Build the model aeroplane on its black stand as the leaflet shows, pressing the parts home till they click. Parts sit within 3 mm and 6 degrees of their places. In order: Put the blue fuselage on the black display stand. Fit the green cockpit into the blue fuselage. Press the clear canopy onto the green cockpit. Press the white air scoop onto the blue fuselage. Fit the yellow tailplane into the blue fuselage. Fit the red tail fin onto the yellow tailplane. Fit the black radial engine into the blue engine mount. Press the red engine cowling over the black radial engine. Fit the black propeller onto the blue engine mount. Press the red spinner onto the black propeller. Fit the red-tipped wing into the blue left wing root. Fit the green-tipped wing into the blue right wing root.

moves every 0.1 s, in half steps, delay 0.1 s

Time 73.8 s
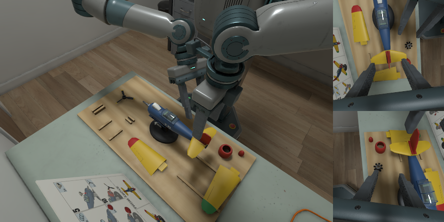C552 R530631348524583450414494449053e438567420 L529609321500600500566500575070e611519313

R555564505479510478500
R533536503
L501498502
hold
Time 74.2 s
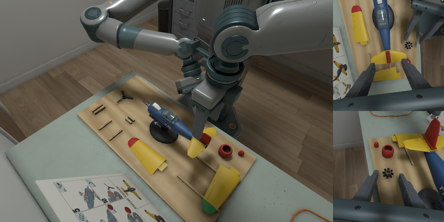C552 R540643348531571437411500455053e441591421 L529609321500600500566500575070e611519313

hold
hold
R499500503
hold
R501506497
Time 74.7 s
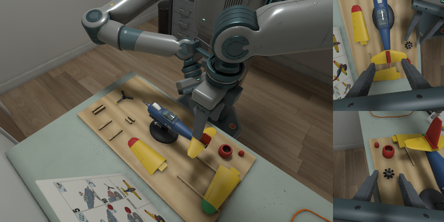C552 R541644348532571437411500455053e441593422 L530609321500600500566500575070e611519313

R503512491
R509524480e512510490
R513534472
R515538469
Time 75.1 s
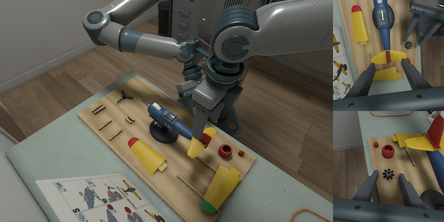C552 R541645346532571437411500455053e442594421 L529609321500600500566500575070e611519313

R517536470
R511526476
R509518485
hold
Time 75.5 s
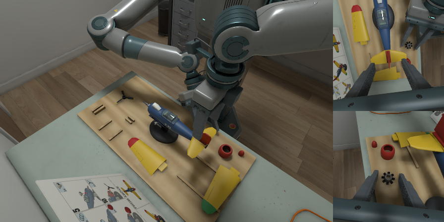C552 R543651341532571437411500455053e445598419 L530609321500600500566500575070e611519313

R503504498
hold
hold
R499498503498500501460
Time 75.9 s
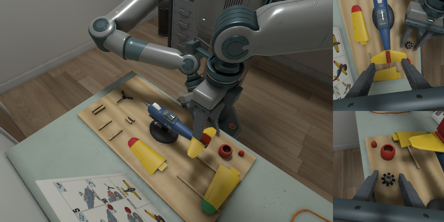C552 R544652340532571437411500455053e446599418 L529609321500600500566500575070e611519313

R499498503498500501460
R499498503500500500461
hold
hold
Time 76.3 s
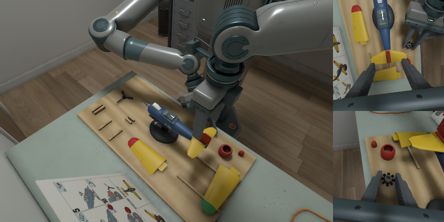C552 R544652340532571437411500455034e446599418 L530609321500600500566500575070e611519313

hold
hold
hold
R499498503
R498498504
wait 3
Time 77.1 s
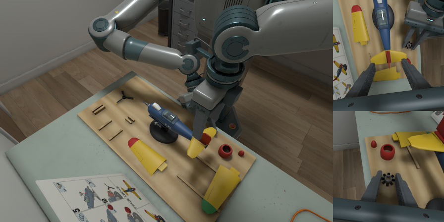C552 R544652340532571437411500455034e446599418 L530609321500600500566500575070e611519313

hold
R499490503 L496498505500508500500
R499480503499502498500 L494500509500520500500
R495462508501506494500e489478502 L486502516500542500500
R485448514506512487500 L481504519500562500500
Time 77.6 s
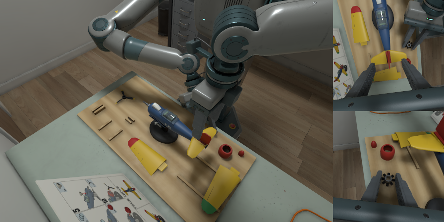C552 R544652340532571437411500455034e446598418 L529609321500600500569500573070e611519313

R468446528517528470500 L476506525500580500500
R450452544527544454500 L472508527500592500500
R437462553533558441500e446536585 L471508528500596500500
R429468560537564436500e445542595 L469506530500598500500
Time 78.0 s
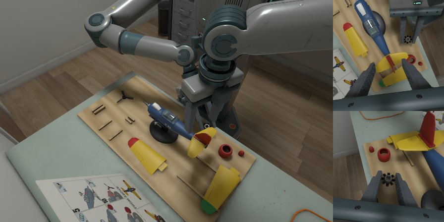C552 R540644343533571438407514467034e442597422 L526610324500600500590500543070e607522312

R428474561540566433500e448542600 L469506530500600500500e463518495
R428476561543566434500e452540602 L469506530500600500500e463518495
R428476561543566434500e456534602 L471508528500600500500e463518495
R428476561544566436500e459528603 L471508528500600500500e462522493
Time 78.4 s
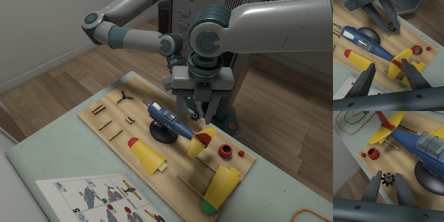C552 R529640352537572441413549505034e433603437 L521612328501600500600500491070e602524311

R428478561544566436500e464522602 L472508530500600500500e462522493
R428476558545566437500e467516600 L471506528501600502500e463522495
R426476555547568436500e469510599 L471508528501600502500
R424476552548568438500 L469508530501600502500
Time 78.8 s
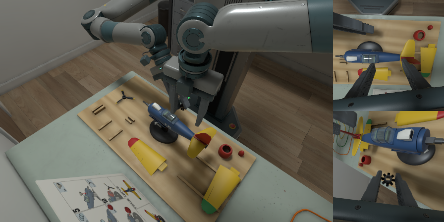C552 R518637361541572444444569546034e427607453 L517613332501600500581499442070e596527310

R422476545549566440500 L472510530500600500500
R422476541549566440500 L471510528500600500500
R418476532552566440500 L471512528500600500500
R414478525553566442500e481482567 L471512528500600500500e460524500
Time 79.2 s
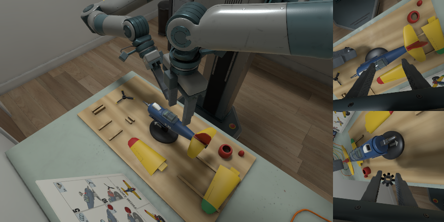C552 R506633368545571447489564576034e423608467 L512615337500600500540500408070e591531309

R408478509553566442500e483478551 L471514528500600500500e461522502
R404478498554566444500 L472516527500600500500e459522503
R404476488552564445500 L472520527500600500500e461528502
R411478484550560451500 L472526527501598502500e461530502
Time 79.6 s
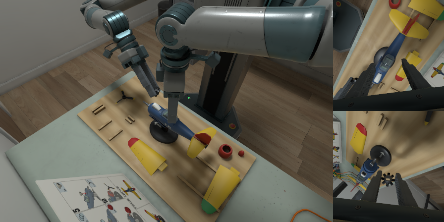C552 R492630371550571450535536587034e420605476 L507617341501600500488500401070e584534310

R428482485540548462500 L476538525501588502500e460540500
R447488489529534474500 L480552520501572502500e466542498
R470492493516520485500 L488560515500548500500e473544496
L494564509
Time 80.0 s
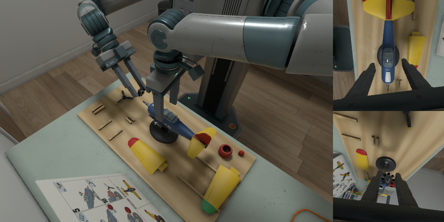C552 R479627368553571453563505578034e419602478 L503622344500600500443500418070e579539310

L500552504
L501540502
L503522501
L501510502501500502460
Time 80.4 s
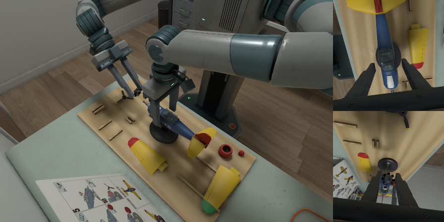C552 R477627368553571453566500575034e419602478 L502631345501600500434500425070e576544309

L501502502501500502460
L501498502500500500460
L503498501498500501486
hold
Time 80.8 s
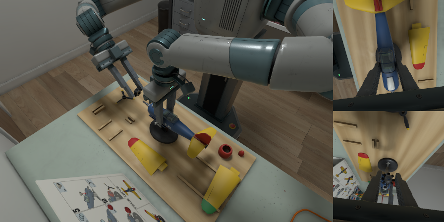C552 R477627368553571453566500575034e419602478 L502633345500600500434500425041e576545309

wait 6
R504498500 L503498498
hold
hold
hold
R503504498
R505512497
R507528493
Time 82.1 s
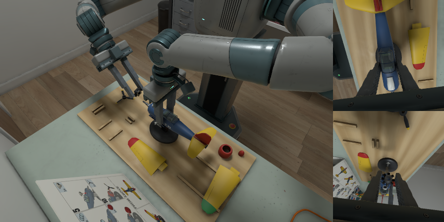C552 R477627368553571453566500575034e419602478 L502633345500600500434500425042e576545309

R511540488
R518538484
R523528480
R526514478
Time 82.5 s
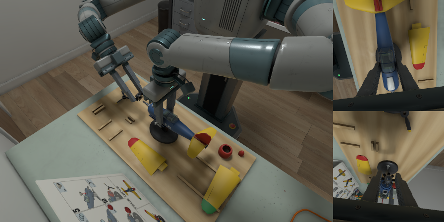C552 R478631366553571453566500575034e420605477 L502633345500600500434500425042e576545309

R526504478
R520500483
R516498487
R512498492
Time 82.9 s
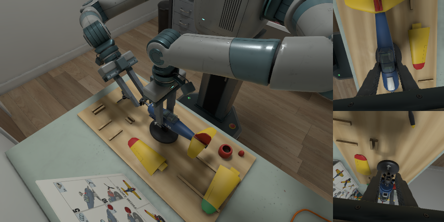C552 R482634363553571453566500575034e421606473 L502633345500600500434500425042e576545309

R510498493
R508498495
R508498495
R508498495
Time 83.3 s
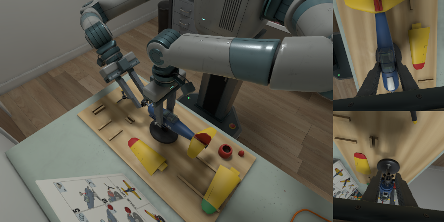C552 R483634361553571453566500575034e422606471 L502633345500600500434500425042e576545309

R509498496
hold
hold
hold
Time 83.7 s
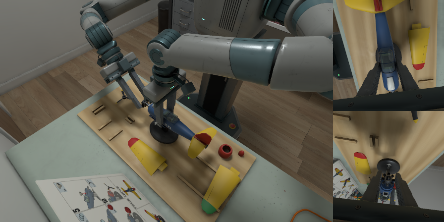C552 R484634361553571453566500575034e422606471 L502633345500600500434500425042e576545309

hold
hold
R507498496
R512498492
R514498489
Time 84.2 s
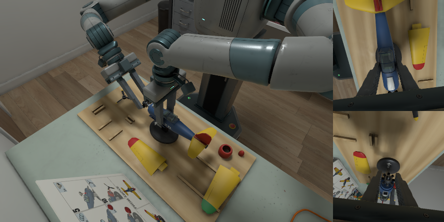C552 R485634360553571453566500575034e422607470 L502633345500600500434500425042e576545309

R516498487
R516498487
R516498487
R515498490
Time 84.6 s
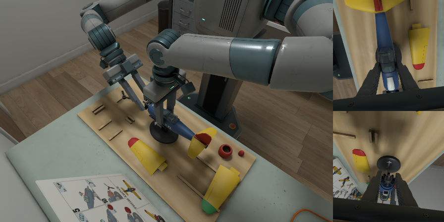C552 R487634358553571453566500575034e423607468 L502633345500600500434500425042e576545309

R513498491
hold
hold
R503498501
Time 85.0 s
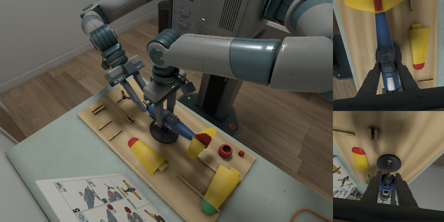C552 R488634357553571453566500575034e423607466 L502633345500600500434500425042e576545309

R499498503
hold
hold
hold
hold
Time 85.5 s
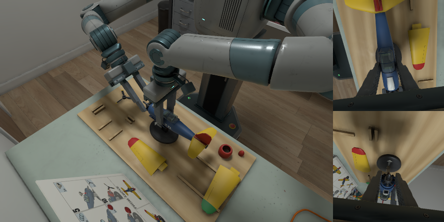C552 R488634357553571453566500575034e423607466 L502633345500600500434500425042e576545309

R501498502500500500515
hold
hold
hold
hold
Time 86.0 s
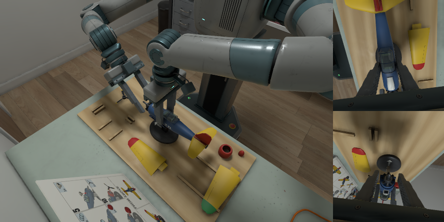C552 R488634358553571453566500575049e423607466 L502633345500600500434500425042e576545309

R499494503
R494488509
R483476518
R471468528501500502514
R458462539
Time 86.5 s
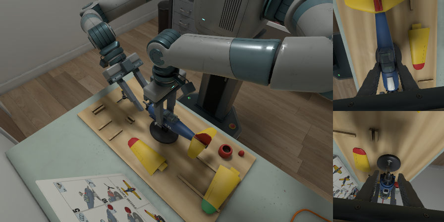C552 R486632359553571453566500575049e423606467 L502633345500600500434500425042e576545309

R450454549498498501500
R454440558493492507500
R469428563485484514500
R512436552472468530500
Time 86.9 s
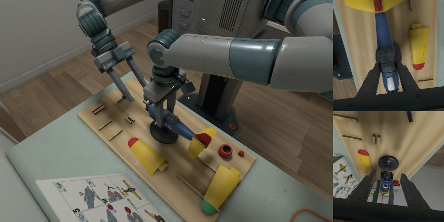C552 R479625366552571453565503576063e420602475 L502633345500600500434500425042e576545309

R559454536460454545500
R598476520452444555500
R616488511448438560500
R624494508449436561500
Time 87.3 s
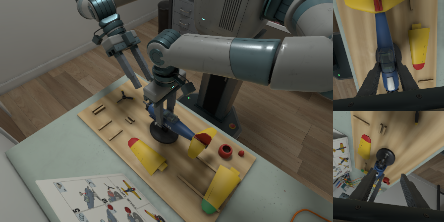C552 R487618372547572450542532585063e418598477 L502633345500600500434500425042e576545309

R624496503450436563500e515496416
R622498497451436565500e520492402
R621504488452434566500e527490387
R617508479455434567500e536490375
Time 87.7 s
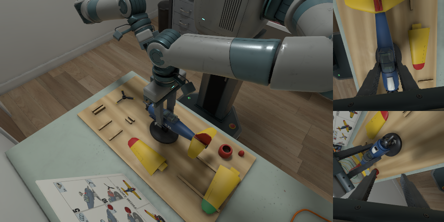C552 R505618372540573445497561579063e420598466 L502633345500600500434500425042e576545309

R611514469457434566500e545488371
R606518458458436568500e552484366
R601524449459436569500e560480368
R596530438460436571500e568476370 L503498501
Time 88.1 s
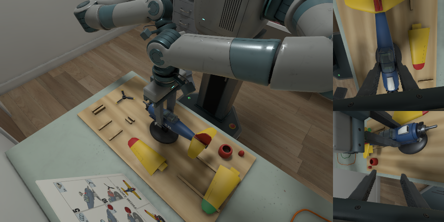C552 R522621367534573441449567554063e426596446 L502633345500600500434500425042e576545309

R591534427463436572500e573468374
R588540419464436573500e578460378
R587542413467436574500e583454382
R586548409468436576500e593450385
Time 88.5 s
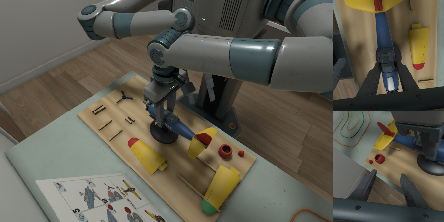C552 R536626356527573437414547518063e437591425 L502633345500600500434500425042e576545309

R586552404470438574500e599448391
R578562400473446565500e598462405
R567568402479458552500e589480424
R547564417487474532500
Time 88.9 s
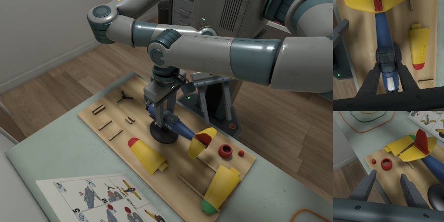C552 R549635340520571433402511483063e452584408 L502632345500600500434500425042e576545309

R527552439494486516500
R513532465
hold
hold
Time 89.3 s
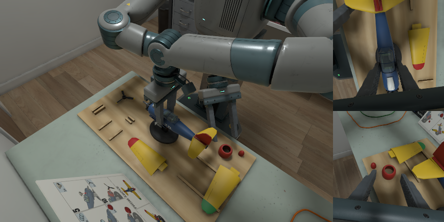C552 R554643331518571432403500474063e461584401 L502632345500600500434500425042e576545309

R501500502500500500500
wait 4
R499498503
R498498504
hold
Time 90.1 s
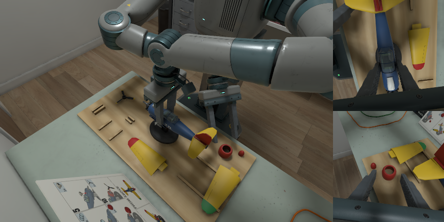C552 R554643330518571432403500474063e462585401 L502632345500600500434500425042e576545309

hold
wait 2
R502504496
R504512488
R506522477
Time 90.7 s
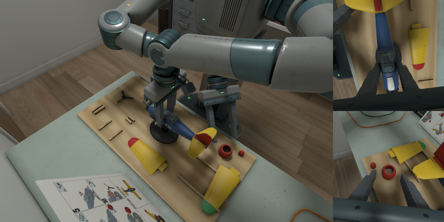C552 R553643331518571432403500474063e461585401 L502632345500600500434500425042e576545309

R507532467
R508534464
R509534466
R509526473
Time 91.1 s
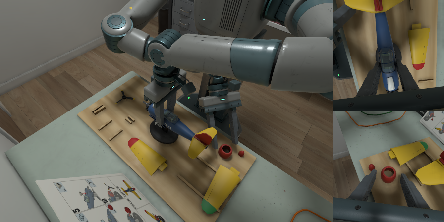C552 R554648326518571432403500474063e464588400 L502632345500600500434500425042e576545309

R507518481e509510496
R502510489e508506497
Re502500499
hold
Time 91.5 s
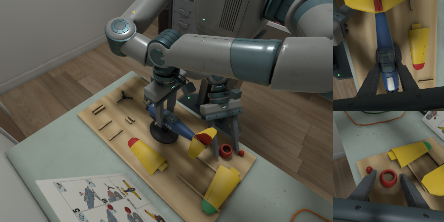C552 R556651322518571432403500474063e466590399 L502632345500600500434500425042e576545309

hold
hold
R499498503498502501460
R499498503498502501460
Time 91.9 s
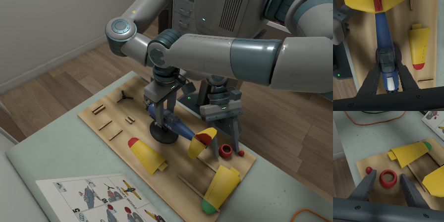C552 R555652322518571432403500474059e466590399 L502632345500600500434500425042e576545309

R500498504500500500460
R502498503500500500490
R501498502500500500490
R501498502500500500490
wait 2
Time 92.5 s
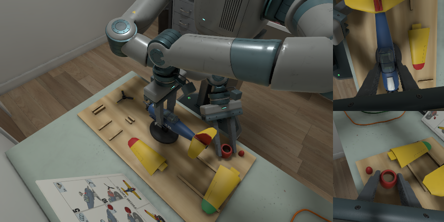C552 R556652322518571432403500475044e466590399 L502632345500600500434500425042e576545309

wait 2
R499490503
R500482504
R497468514
R493456526
R488446544e473468510
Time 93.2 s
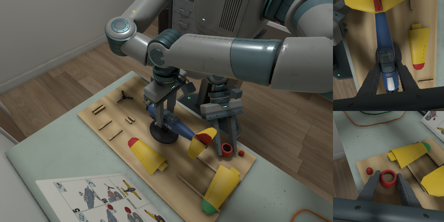C552 R556650322518571432403500475044e466589399 L502632345500600500434500425042e576545309

R484440560499502498500e460462516
R473430584503506491500e447464529
R461424602507516481500e431478545
R443436611514530462500e414512570
